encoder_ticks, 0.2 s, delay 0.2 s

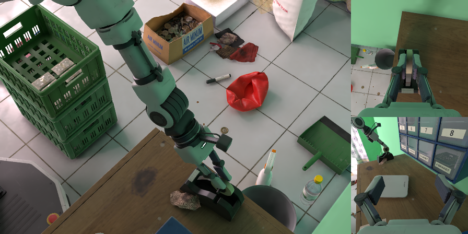R joints 120 27 111 99 -72 3, 590 -203 209, 56 82 -7, 83 -56 1, 96. L joints 123 18 91 -8 9 -9, 722 381 132, 64 2 -77, 3 -100 0, 11. Torso joints 674. Camera 907 7 1019, -35 42 -84, 79 61 -2
3412,2357,3308,3171,1228,2085,96,3442,2257,3079,1957,2146,1948,11,674

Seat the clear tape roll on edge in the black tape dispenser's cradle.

3412,2356,3307,3171,1228,2085,96,3434,2257,3076,1945,2150,1959,8,674
